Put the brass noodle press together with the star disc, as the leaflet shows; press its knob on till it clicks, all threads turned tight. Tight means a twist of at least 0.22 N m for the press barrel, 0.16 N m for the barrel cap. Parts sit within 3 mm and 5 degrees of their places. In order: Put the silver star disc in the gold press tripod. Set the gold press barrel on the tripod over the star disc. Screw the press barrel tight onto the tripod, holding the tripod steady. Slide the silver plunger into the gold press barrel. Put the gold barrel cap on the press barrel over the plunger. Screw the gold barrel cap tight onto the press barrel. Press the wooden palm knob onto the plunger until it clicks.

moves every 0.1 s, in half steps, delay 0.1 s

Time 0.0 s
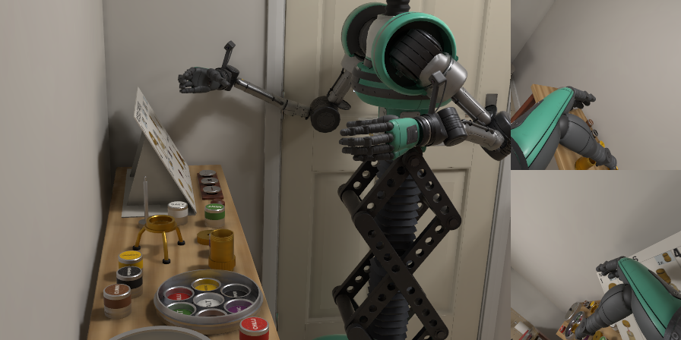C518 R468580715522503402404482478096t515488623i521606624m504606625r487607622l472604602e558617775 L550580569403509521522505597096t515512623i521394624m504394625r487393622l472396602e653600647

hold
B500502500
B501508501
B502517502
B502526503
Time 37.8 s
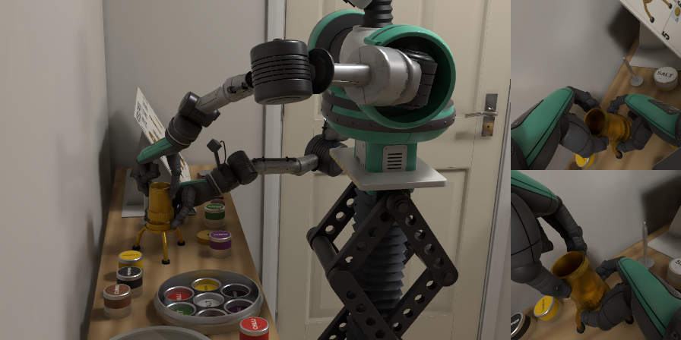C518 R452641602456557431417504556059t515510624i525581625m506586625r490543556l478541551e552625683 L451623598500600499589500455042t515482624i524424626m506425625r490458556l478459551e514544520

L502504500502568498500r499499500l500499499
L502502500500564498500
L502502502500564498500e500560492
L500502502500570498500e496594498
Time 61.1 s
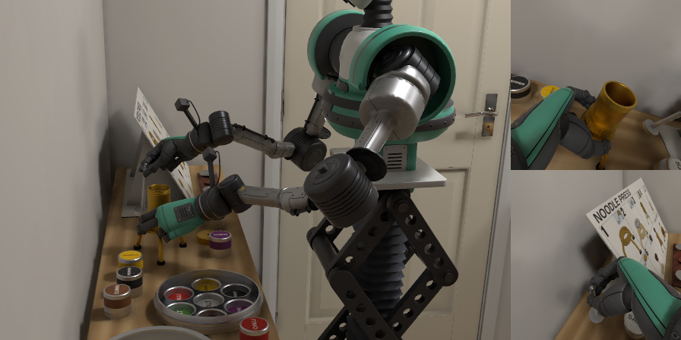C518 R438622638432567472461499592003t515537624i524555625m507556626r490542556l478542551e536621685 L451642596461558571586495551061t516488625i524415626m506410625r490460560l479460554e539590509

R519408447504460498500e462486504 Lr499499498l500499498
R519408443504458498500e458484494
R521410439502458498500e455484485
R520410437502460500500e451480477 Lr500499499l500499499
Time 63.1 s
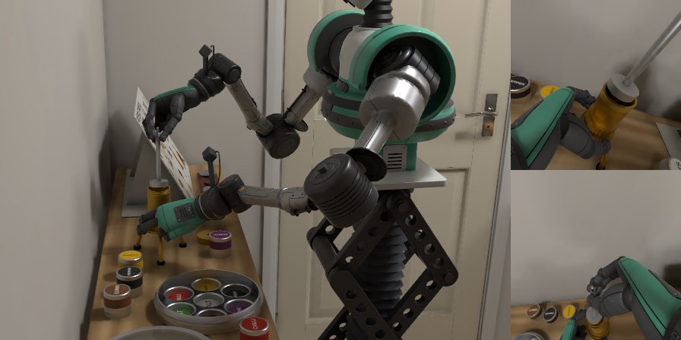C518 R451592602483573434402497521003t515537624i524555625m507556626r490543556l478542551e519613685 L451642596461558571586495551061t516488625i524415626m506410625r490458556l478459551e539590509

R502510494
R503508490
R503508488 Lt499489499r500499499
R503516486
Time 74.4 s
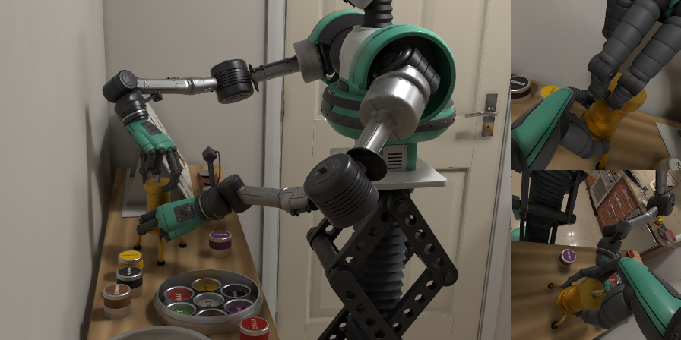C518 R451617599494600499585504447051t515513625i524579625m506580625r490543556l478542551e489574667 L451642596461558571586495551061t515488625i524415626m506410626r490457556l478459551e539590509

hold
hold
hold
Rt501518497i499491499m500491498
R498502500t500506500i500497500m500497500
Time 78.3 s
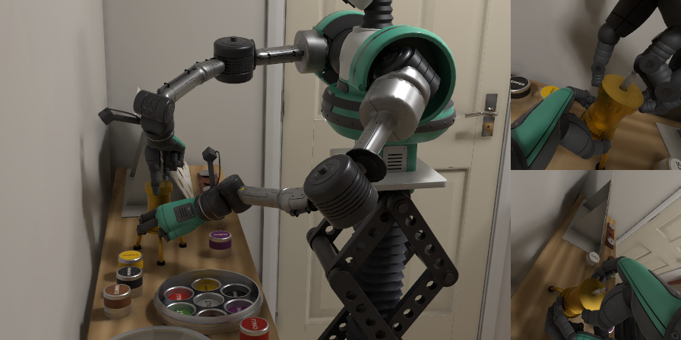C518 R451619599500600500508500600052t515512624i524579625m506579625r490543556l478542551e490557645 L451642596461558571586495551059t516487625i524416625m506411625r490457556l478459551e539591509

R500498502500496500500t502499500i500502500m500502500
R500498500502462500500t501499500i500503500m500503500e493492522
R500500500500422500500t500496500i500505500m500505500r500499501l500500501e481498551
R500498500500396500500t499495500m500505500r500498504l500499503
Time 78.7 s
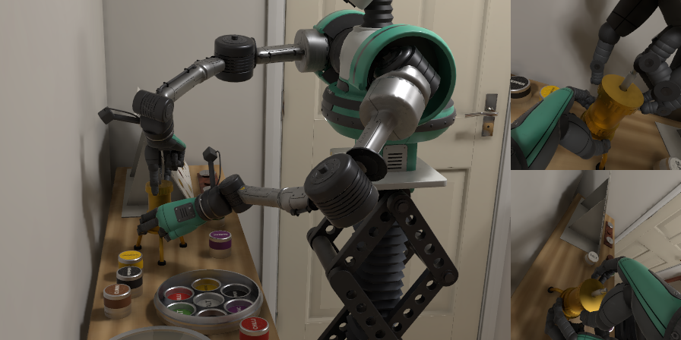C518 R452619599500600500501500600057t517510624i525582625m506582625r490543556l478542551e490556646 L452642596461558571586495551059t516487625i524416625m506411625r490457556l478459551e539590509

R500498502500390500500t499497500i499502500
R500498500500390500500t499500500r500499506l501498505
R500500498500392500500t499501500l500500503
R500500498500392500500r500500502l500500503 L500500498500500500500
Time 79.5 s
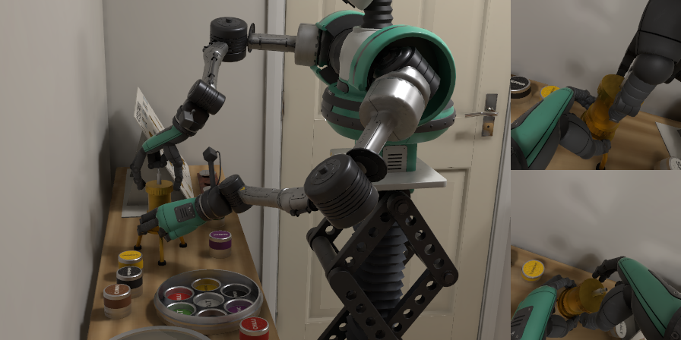C518 R451618599500600500400500505064t516507624i524586625m506587625r490541564l478540558e486548680 L452642596461558571586496551059t516488625i524416625m506412625r490457556l478459551e539591509

R500502500500392500500
R500500500500400500500r500499501
R498498500498412498500l500499501
R498498500498420498500
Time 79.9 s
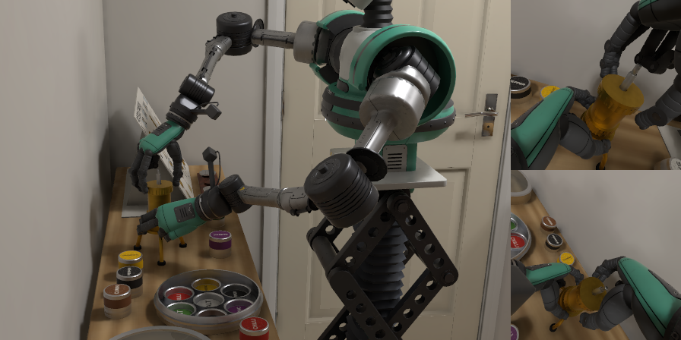C518 R452618599499600501423500436064t515507624i524586625m507587625r490541566l479540559e489546694 L451642596461558571586495551059t516487625i524416625m507411625r490457556l478459551e539590509

R496498500498424498500
R498500500498426500500
R498500498498424500500e498564496
R500500500500414500500e495578478
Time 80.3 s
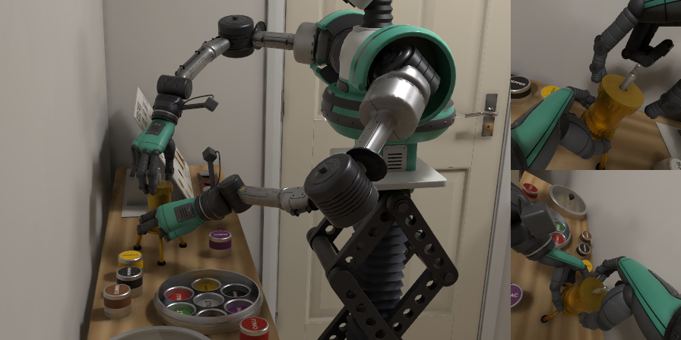C518 R451618599500600500468500405064t515507624i524586625m507587625r490540566l479539560e490550697 L451642596461558571586495551059t516487625i524416625m507411625r490457556l478459551e539590509

R500502500500404500500
R500500500500396500500
R500500498500392500500t500504500i500497500m500497500
R502500498500390500500t500506500i500494500m500495500
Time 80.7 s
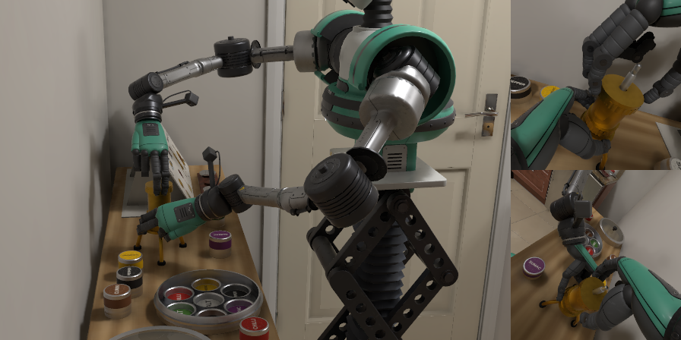C518 R451618599500600500532500405064t515507624i524586625m507587625r490540566l479539560e488562689 L451642596461559571586495551059t516487625i524416625m507411625r490457556l478459551e539590509

R502500498500396500500
R502498500500432502500t499505500i500495500m500495500
R500498500502472502500t499500500i500499500m499500500e500488464
Rt500511500i500496500m500496500r500500499l500500499 L500498502
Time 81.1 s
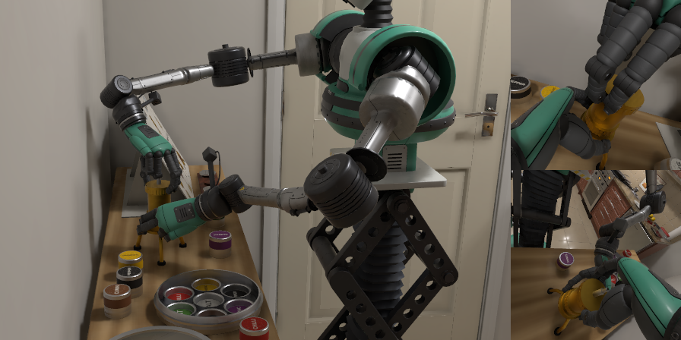C518 R452618599501600498583498445055t516511624i524581625m507582625r490540566l479539560e486564668 L451642596461558571586495551059t516487625i524416625m507411625r490457556l478459551e539590509

R498498502t501522497i499490499m500491498r500500497l501500497
R498500502500508500500t502530494i499486498m500486497
R500500500500542500500t502528494r500500497l501501497
R500500500502582502500t502529493i498484497m500484496r500500497l501501497
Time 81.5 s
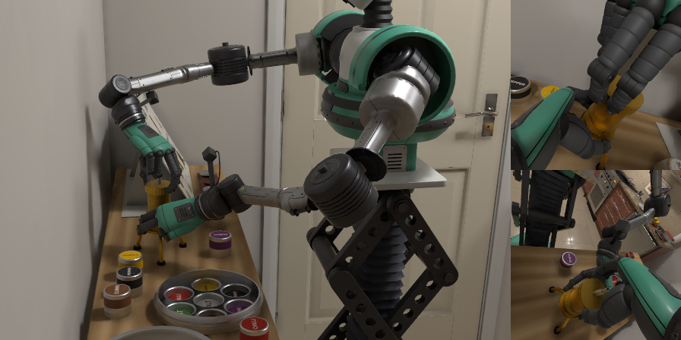C518 R451618599500600499584499445051t515514624i524580625m506581625r490540564l479539557e486563667 L451642596461559571586495551059t516487625i524416625m507411625r490457556l478459551e539590509

R500500500500606502500i498484498r500500497e509496616
R500498500498610500500r500500497l500500498
R500498498498604500500
R500500496500598500500r500501497l500500498e516462565
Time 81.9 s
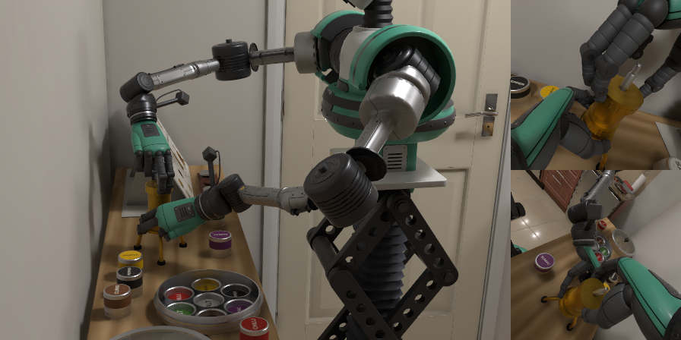C518 R451618599500600500534500406051t516514624i525580625m507581625r490540560l479540554e488563688 L451642596461559571586495551059t515487625i524416625m507411625r490457556l478459551e539590509

R500498498500592500500
R500498498498588500500
R500500498498584500500m499486497r499501499l500501499e503472510
R500500500500584500500
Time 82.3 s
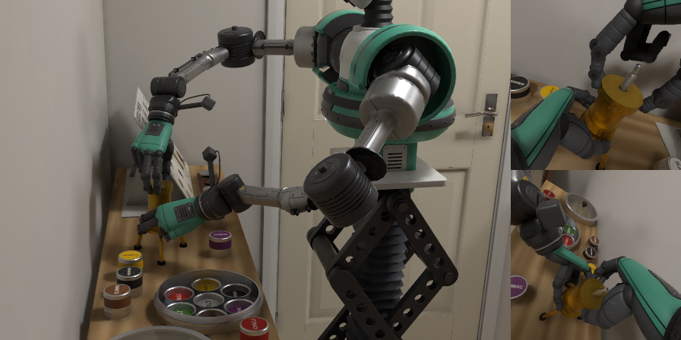C518 R452619599500600500469500405051t516513624i525579625m507580625r491541557l479540552e490555698 L452642596461558571586495551059t515487625i524416625m507411625r490457556l478459551e539590510

R500500500500586500500
R498500500502594500500r500501499l500501499
R500500500502604500500
R500500500500610500500e480508429
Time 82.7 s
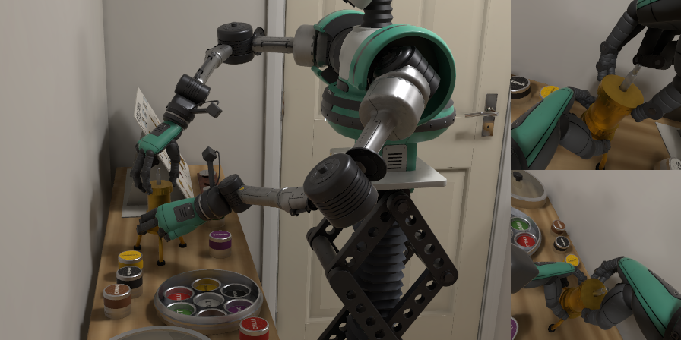C518 R452619599500600500420500439051t515514624i524579626m506581625r490542557l478541551e489553696 L451642596461558571586495551059t515487625i524416625m507411625r490457556l478459551e539590509

R500500500500610500500
R500500502502610500500
R500500502502612498500e492518400
R500500502500612498500
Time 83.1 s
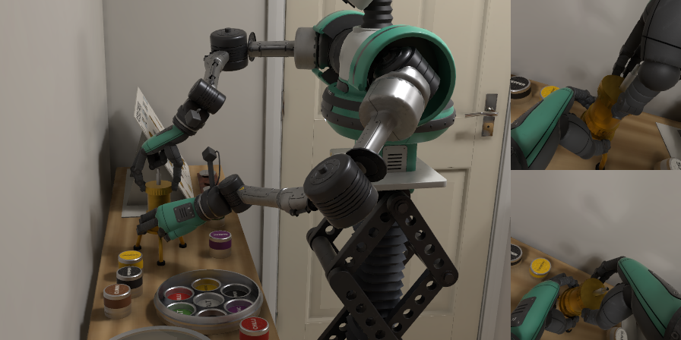C518 R451619598500600499402500521051t516514624i524579626m506580625r490542556l478542551e486557675 L451642596461558571586495551059t515487625i524416625m507411625r490457556l478459551e539590509

R502500502500610500500e505512404
R504502502502608500500e509488403
R502500502502608498500e513486405 L502500502
R502500502500610498500
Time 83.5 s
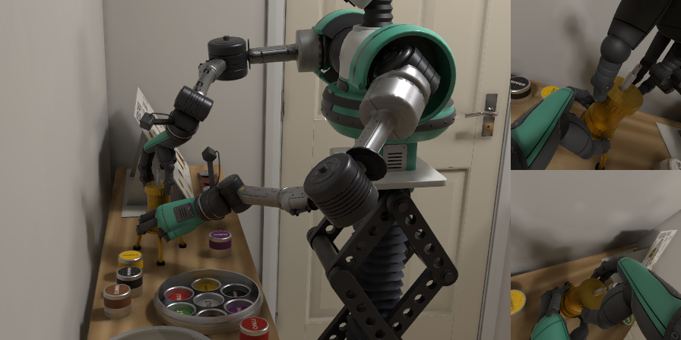C518 R451619598499600499438500578051t517514624i525579626m506580625r490542556l478542551e486558660 L451642596461558571586495551059t515487625i524416625m507411625r490457556l478459551e539590509

R504500504500610498500e524504423
R504498504500586500500t500515498i499492499m500493499e521488439
R502498502500546500500t499500500i500501500m500501500
R502498502t499500500m500501500
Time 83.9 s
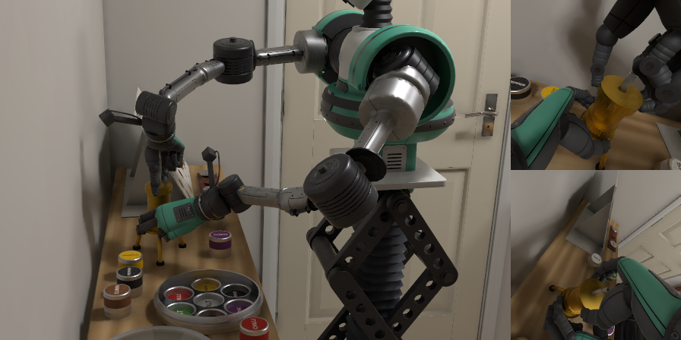C518 R451619598500600500505500600051t518513624i525579626m506580625r490542556l478542551e491557644 L451642596461558571586495551059t515487625i524416625m507411625r490457556l478459551e539590509

R502496502t500499500i500502500m500502500
R500496502498474500500t500499500i500502500m500502500
R500498502498434500500t500499500i500502500m500503500e481494545
R500498502498402500500t499494500i499506500m500506500r500500503l500499503
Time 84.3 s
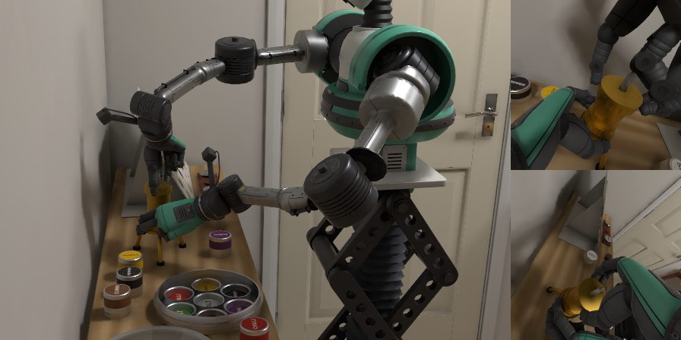C518 R451618598500600500506500600056t517510624i525582626m506582625r490542556l478542551e491556644 L451642596461558571586495551059t515487625i524416625m507411625r490457556l478459551e539590509

R502500502500392500500t498496500i499504500m500504500r500499504
R502498502500390502500t498498500m500502500r500498507l501498506
R502500500500392500500
R502498500500392500500r500500504l500500503
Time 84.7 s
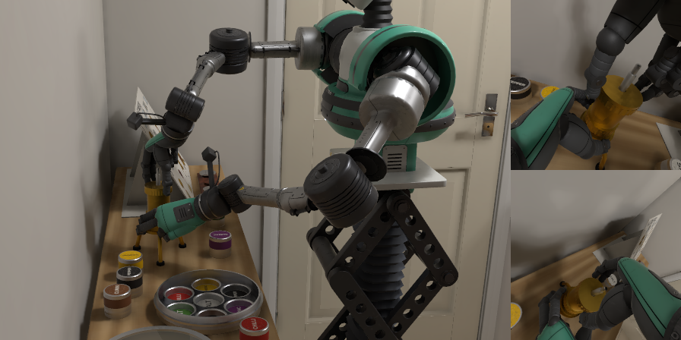C518 R451618599500600500438500579065t516506624i524587626m506587625r490541561l478540555e486552659 L451642596461558571586495551059t515487625i524416625m507411625r490457556l478459551e539590509

R502498502500392500500r500500502l500500502
R502498502498390500500r500500502l500500502
R502500502498390500500
R500500502500390500500r500500501e515488587
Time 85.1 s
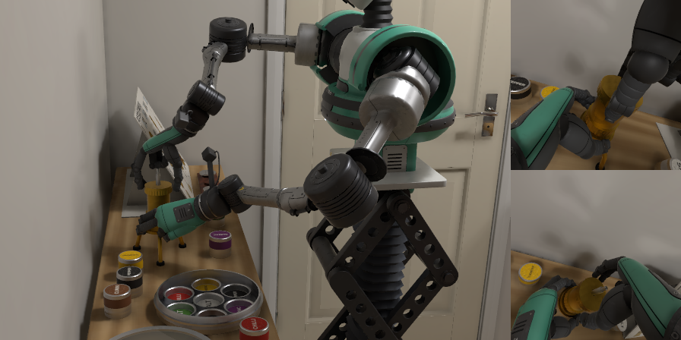C518 R451618598500600500401500513065t515507624i524587626m506587625r490540565l478539559e486548678 L451642596461558571586495551059t515487625i524416625m507411625r490457556l478459551e539590509

R500500502500392500500
R500498502498398500500
R500500502498408498500
R498498502498416498500e507498522
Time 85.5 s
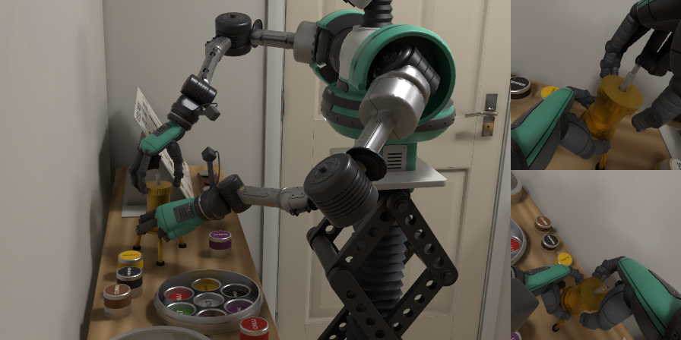C518 R452619599500600501419500441065t515507624i524586626m506587625r490540566l478539559e489547693 L451642596461558571586495551059t515487625i524416625m507411625r490457556l478459551e539590509

R496498500498422500500
R496498500498426500500
R498500500498428500500e498556500
R500500500500418500500e497580488
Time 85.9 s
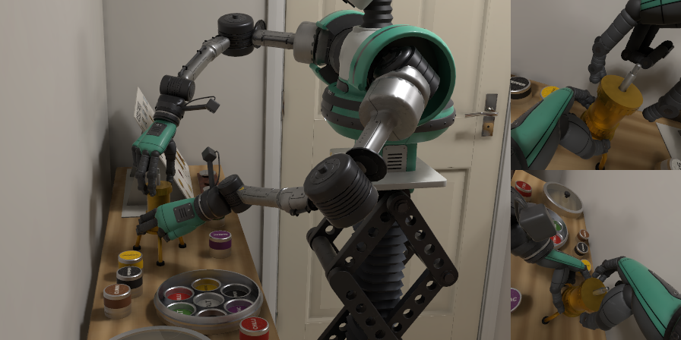C518 R452619599500600500463500407065t515507624i524586626m506587625r490540566l478539559e490548697 L451642596461558571586495551059t515487625i524416625m507411625r490457556l478459551e539590509

R500502502500408500500
R500500502500398500500
R500500500500392500500t500501500
R502500498500390500500t500505500i500496500m500495500
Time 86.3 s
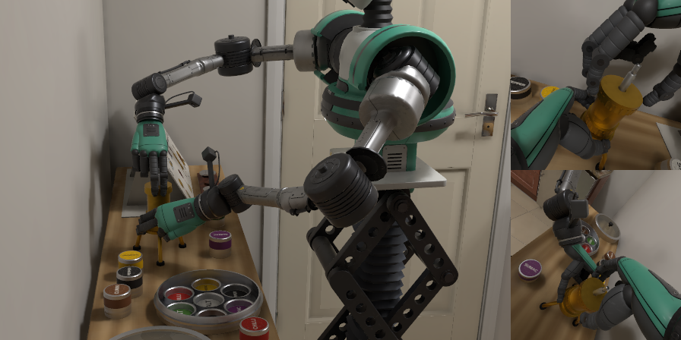C518 R451619599500600500524500403065t515507624i524586626m506587625r490540566l478539559e488562690 L451642596461559571586495551059t515487625i524416625m507411625r490457556l478459551e539590509

R502500498500390500500
R502498500500416500500t500505500i500495500m500495500
R502498500500458502500t500504500i500495500m500495500
R500498502502488502500t499500500i500495500m500495500
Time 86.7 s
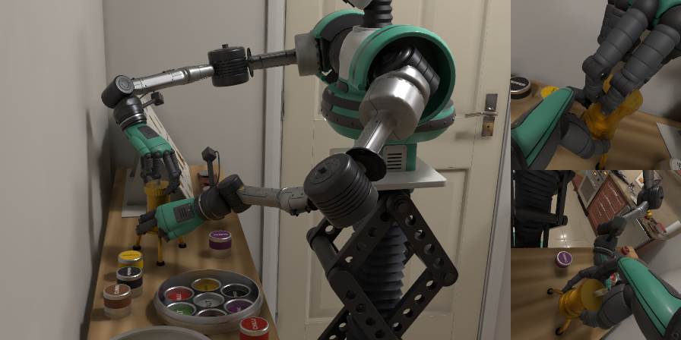C518 R451619599501600499582498443057t516510624i524582626m506582625r490540566l478539559e486564669 L451642596461558571586495551059t515487625i524416625m507411625r490457556l478459551e539590509

Ri500495500m500498500
Rt499506499i500497499m500497499
Rt500518498i499493499m500492498r500500498l501500498
R496500500500528502500t502528495i498487498m500487496r500500497e498494536
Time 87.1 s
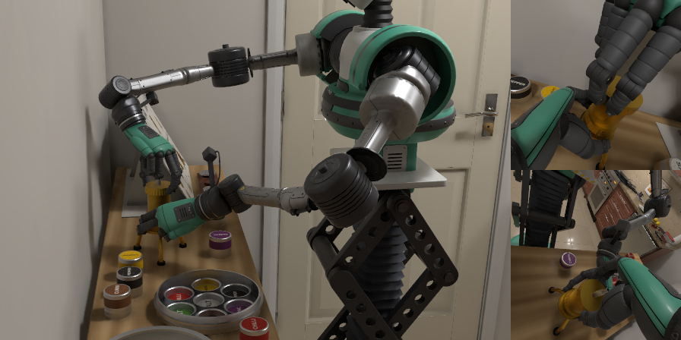C518 R452619599501600499585499447054t516510624i524579626m506580626r490540566l478539559e486564666 L452642596461558571586495551059t515487625i524416625m507411625r490457556l478459551e539590509

R496500500500570502500t502529495i498485498m500485496r500500497l501500497
R498500500500600500500t501530494i498483497m500484496r500500497
R498500502500610500500t500529494r500500497l500500498e515492615
R498500500500608500500r500500497l500500498
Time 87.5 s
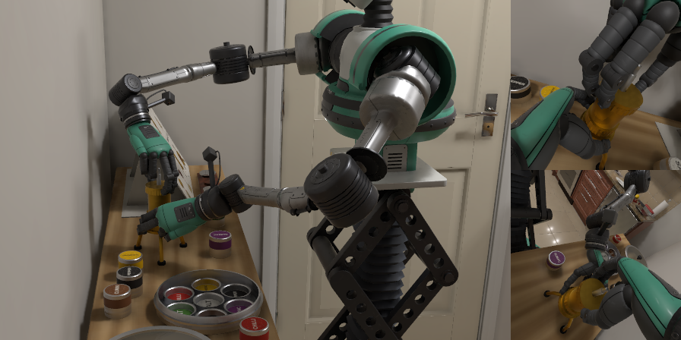C518 R452619599500600500558500419051t517513624i524579625m506579625r490540562l479539556e487564680 L452642596461558571586495551059t516487625i524416625m507411625r490457556l478459551e539590509

R496498500498602502500r500500497l500500498
R496500500498596502500e513458557
R496500502498590500500r500501497l500501498
R498498502498586500500
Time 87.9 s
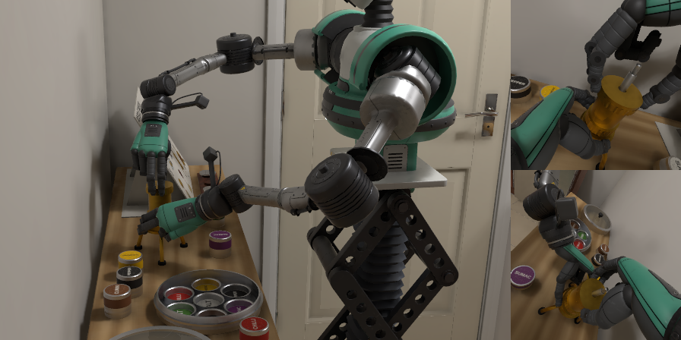C518 R452619599500600501490501400051t517513624i525579625m506579625r490540559l479539554e490558696 L452642596461558571586495551059t516487625i524416625m507411625r490457556l478459551e539590509

R498500502500584500500e502480508
R498500502500586500500r499501499l500501499
R498500502500590500500
R500500500500598500500
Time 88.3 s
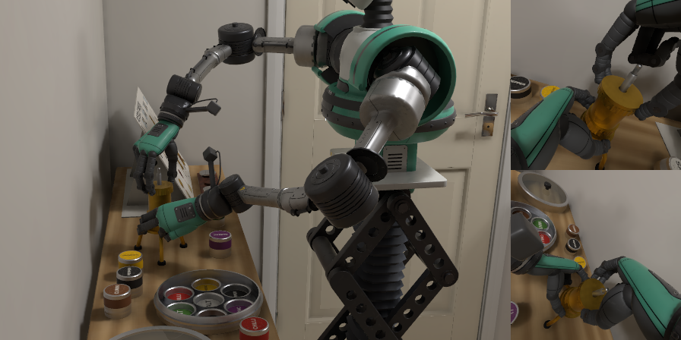C518 R451619599500600500436500423051t517513624i525579625m506579625r490541557l478541552e490553698 L452642596461558571586495551059t515487625i524416625m507411625r490457556l478459551e539590509

R500500500500606500500r500502499l500501499e482508439
R500500500500610500500
R502500502502610500500e483506409
R502500500502610500500
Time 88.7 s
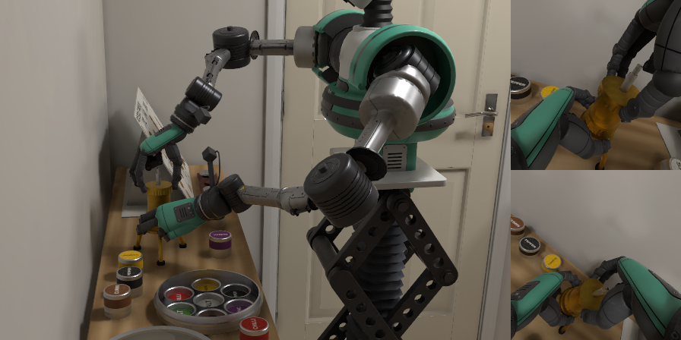C518 R451619599500600499401500485051t517513624i525579625m506579625r490543556l478542551e487555687 L451642596461558571586495551059t515487625i524416625m507411625r490457556l478459551e539590509

R502500502502610500500
R504500502500610500500e502524402
R504500502502610498500e509506403
R504500502502610498500e513488405
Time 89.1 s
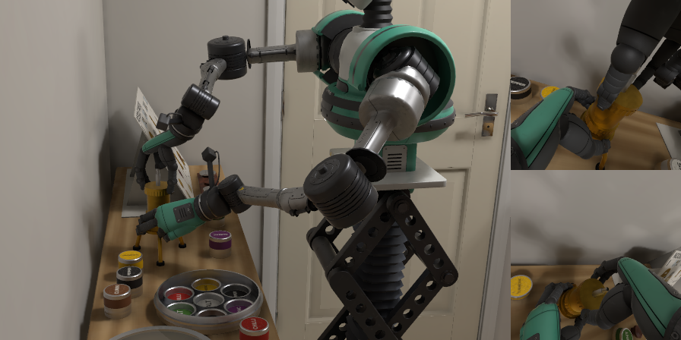C518 R451619598500600499419500559051t517513624i525579625m506579625r490543556l478542551e486559667 L451642596461558571586495551059t515487625i524416625m507411625r490457556l478459551e539590509

R504500502502610500500e519494413
R504500502500610500500e521496419
R504500502500600500500t500521497i498489499m500489498e524490429
R502498502500562500500t500506500i499497500m500497500
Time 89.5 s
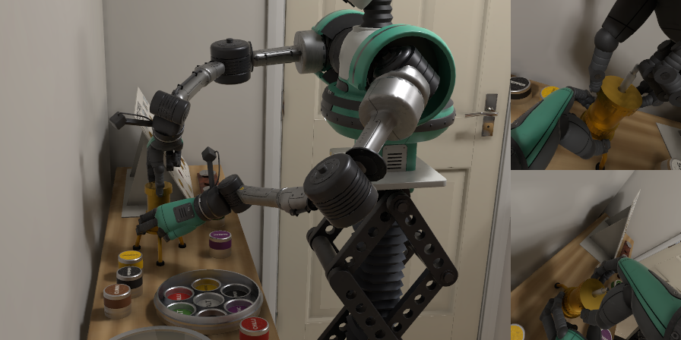C518 R451619598500600500483500599051t517513624i525579625m506579625r490543556l478542551e489558649 L451642596461558571586495551059t515487625i524416625m507411625r490457556l478459551e539590509

Rt500499500i500501500m500501500
R502498500t500499500i500501500m500501500
R502496500498490500500t500499500i500502500m500501500
R502498498500452500500t500498500i500502500m500502500
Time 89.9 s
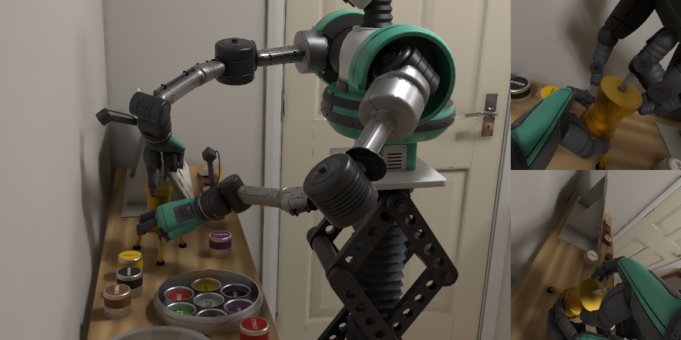C518 R451619599500600500511500599055t517511625i525581625m506581625r490543556l478542551e491557644 L451642596461558571586495551059t516487625i524416625m507411625r490457556l478459551e539590509

R502498498500414500500t499495500i500505500m500506500r500499502l500499501e479488557
R500498500500394500500t499496500i499505500m500506500r500498504l500499502
R500498502498392500500t499498500r500497505l501498505
R500498502500390500500t499500500i499500500m500500499r500499506l501499503
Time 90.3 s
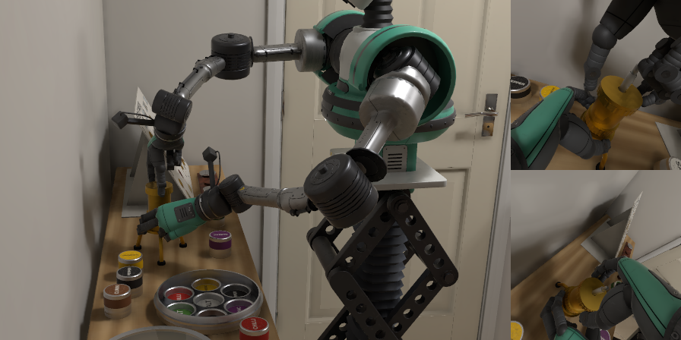C518 R451619598500600500462500593064t516507625i525586626m506587626r490542558l478541552e488555653 L452642596461558571586495551059t516487625i524416625m507411625r490457556l478459551e539591509

R502500500500390500500l501498504
R502500500500392500500m500499500r500500504l501498503
R502500500500392500500r500500502
R500498502500390500500r500500502l500500502e507484594
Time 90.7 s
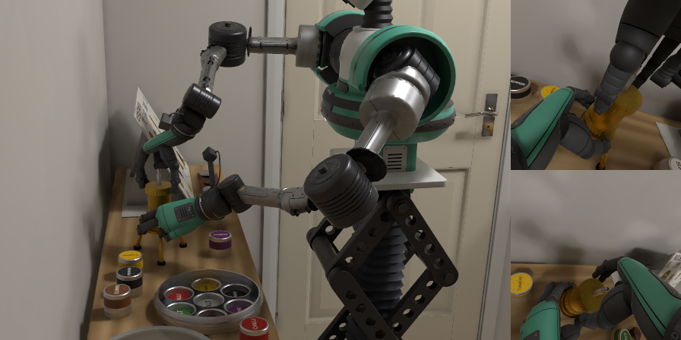C518 R451619598500600500408500540065t516507625i524586626m506587625r490540564l479539557e485550671 L452642596461558571586495551059t516487625i524416625m507411625r490457556l478459551e539590509

R500500502498390500500
R500500502498392500500e517490583
R500500502498394500500 Le498494500
R498498502498404500500l500500501
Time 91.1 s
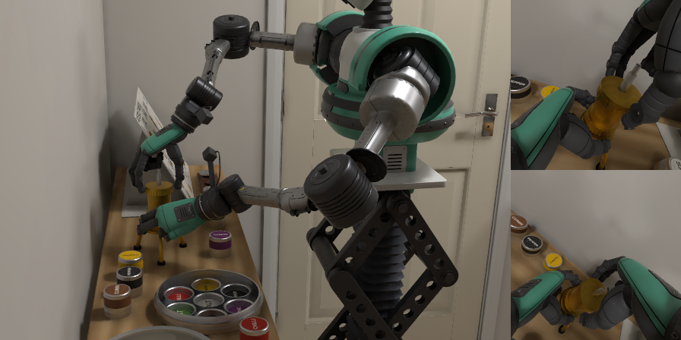C518 R452619599500600500407500464065t515507625i524586626m506587625r490540566l479539559e488547689 L451642596461558571586495551059t516487625i524416625m507411625r490457556l478459551e539591509

R498498500498414498500
R498502500500420498500
R498500500498424500500
R496498498498426500500e500546506
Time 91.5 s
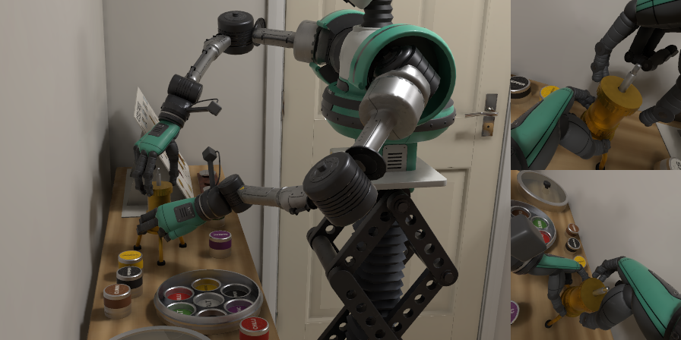C518 R452619599500600501447501415065t515507625i524586626m506587625r490540566l478539560e490546696 L451642596461558571586495551059t515487625i524416625m507411625r490457556l478459551e539590509

R498500500500422500500e498578494
R500502500500412500500
R500502502500402500500
R500500498500396500500
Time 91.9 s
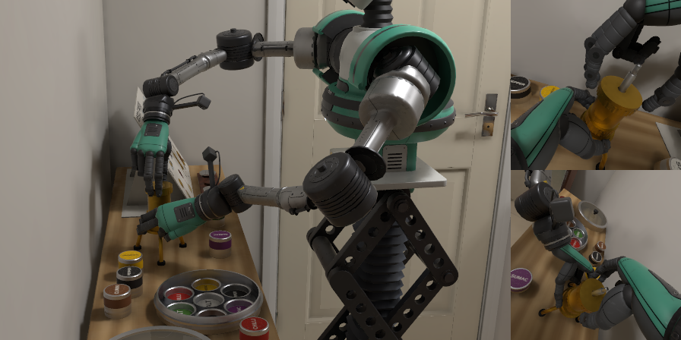C518 R451619599500600500500500400065t515507625i524586626m506587625r490540566l478539560e489559695 L451642596461558571586495551059t516487625i524416625m507411625r490457556l478459551e539590509

R500500498500392500500t500503500i500497500m500496500
R500500498500390500500t500504500i500496500m500495500
R502498498500402500500t499504500i500495500m500495500
R502500498500440500500t499504500i500495500m500495500
